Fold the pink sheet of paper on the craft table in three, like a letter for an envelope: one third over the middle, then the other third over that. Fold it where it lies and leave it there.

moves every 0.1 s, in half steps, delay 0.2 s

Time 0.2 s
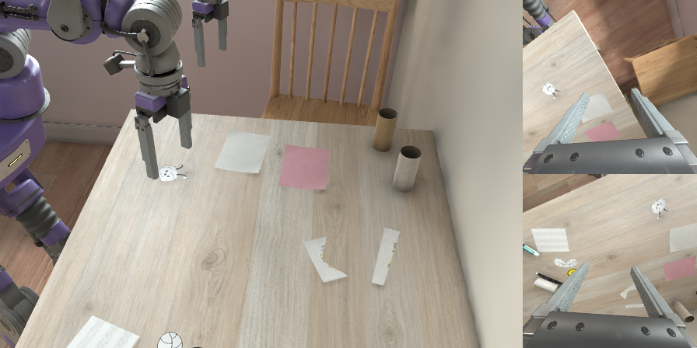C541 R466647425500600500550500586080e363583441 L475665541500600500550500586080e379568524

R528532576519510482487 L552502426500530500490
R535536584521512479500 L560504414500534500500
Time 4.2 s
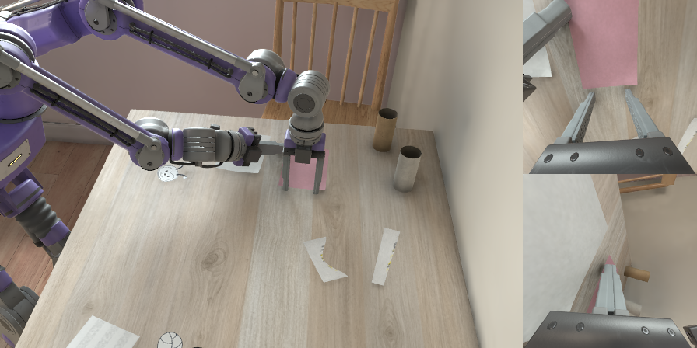C541 R520705505578541548535409521000e393620460 L526706470500600499599500485055e431617502

L502510504
L503506511
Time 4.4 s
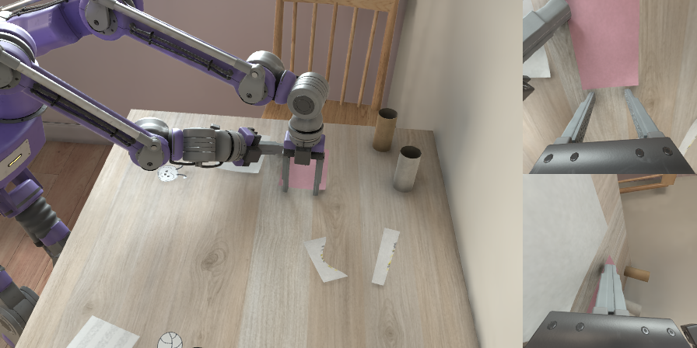C541 R520705505578541548535409521000e393620460 L526707470500600499599500485055e431617502

L504502517503500500500
L505496515517500496500
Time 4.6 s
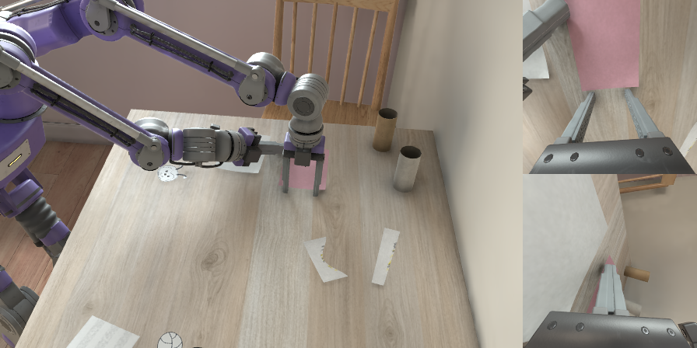C541 R520705505578541548535409521000e393620460 L526708470500600499599500485055e431617502

L502490507531500495500
L501488499539500495500
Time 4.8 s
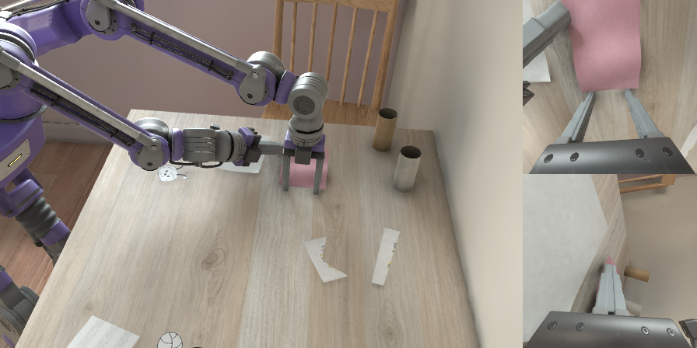C541 R520705505578541548535409521000e393620460 L526708472500600501599500485055e431617503

L501490499541500493500
L501494501541500493500
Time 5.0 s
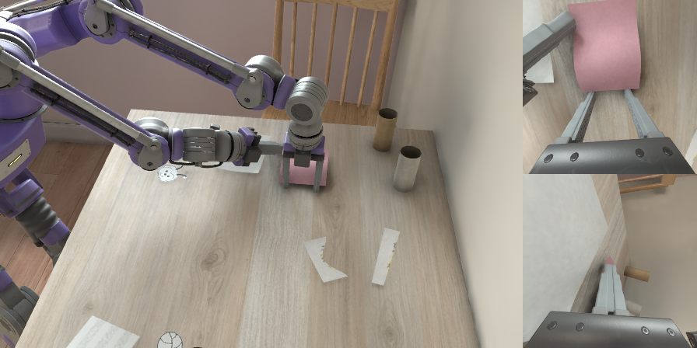C541 R520705505578541547535409521000e393620459 L526707472502599510599500485055e431618500

L500494503539500495500
L502494504539500495500
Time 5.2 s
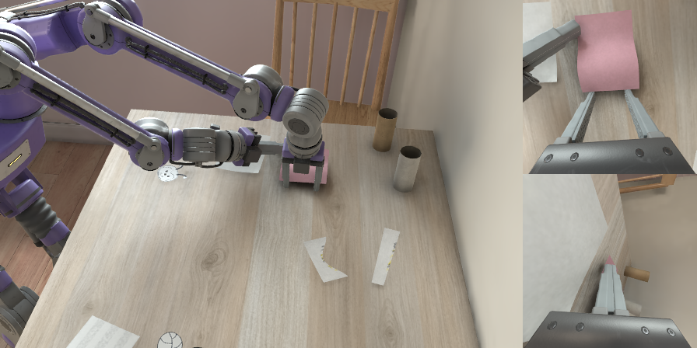C541 R520705505578541548535409521000e393620460 L527705472504597525599500485055e431621496

R500508500499498501500 L503494505537500495500
L503492508522500496500
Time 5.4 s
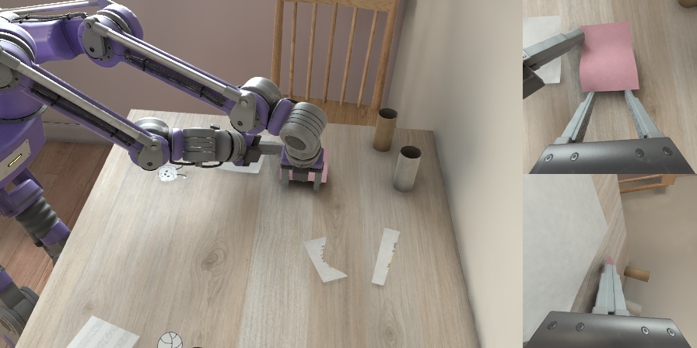C541 R520705505578541548535409521000e393620460 L526704473506591542599500485055e431626493

L502490513510500498500
L502494510
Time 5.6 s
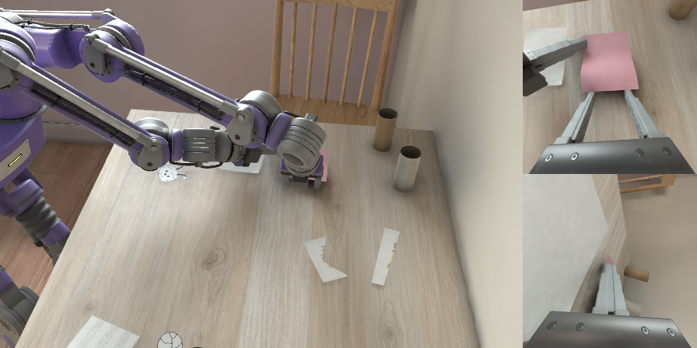C541 R520705505578541548535409522000e393620459 L527704473508585552599500485055e431633489

hold
hold
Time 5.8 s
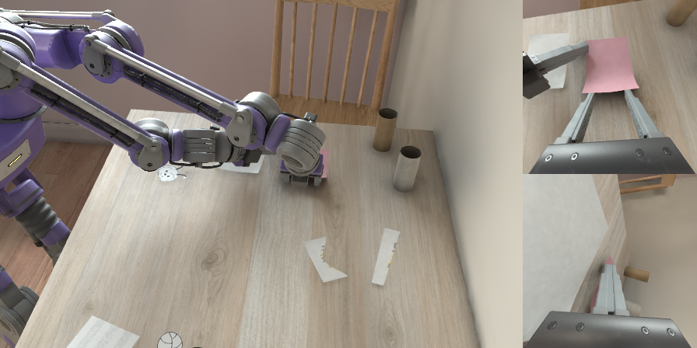C541 R520705505578541548535409522000e393620459 L527703474508584554599500485055e431633489

hold
hold
hold
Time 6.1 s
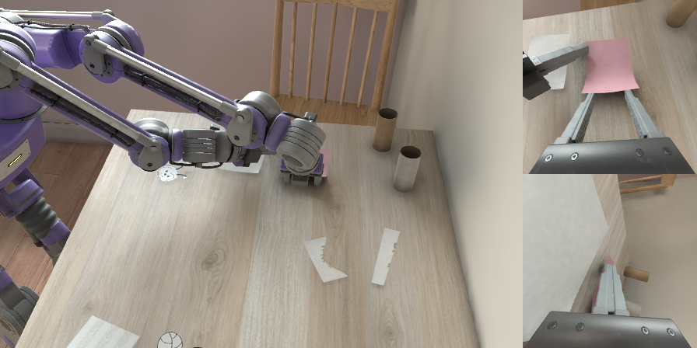C541 R520705505578541548535409522000e393620459 L527702475508584554599500485055e431633489

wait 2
L507478522485500502500
L508454545469500505500
L509456559462500506500
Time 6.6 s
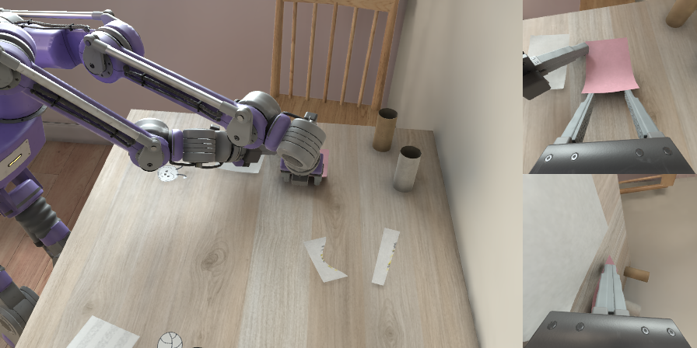C541 R520705505578541548535409522000e393620459 L527702475508584554599500485055e431633489

L509472556462500506500
L511490553461500505500
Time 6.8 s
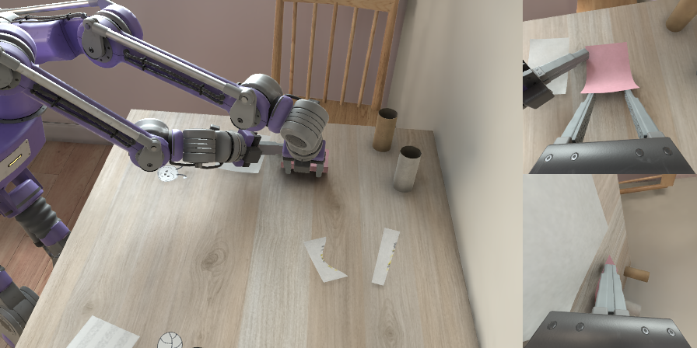C541 R520705505577541548535409522000e393620459 L528699477507587548599500485055e431623494

L510504546459500507500
L506520529459500507500
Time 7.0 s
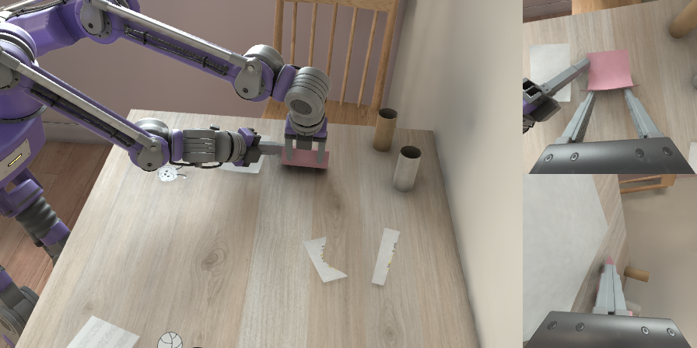C541 R520705505578541548535409522000e393620459 L528694485505595532599500485055e430615500

L503530511462500506500
L501524501476500503500
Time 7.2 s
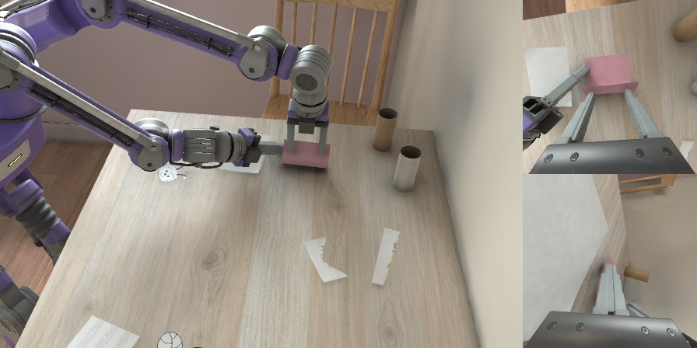C541 R520705505577541548535409522000e393620459 L529695490503598518599500485055e430611506

hold
hold
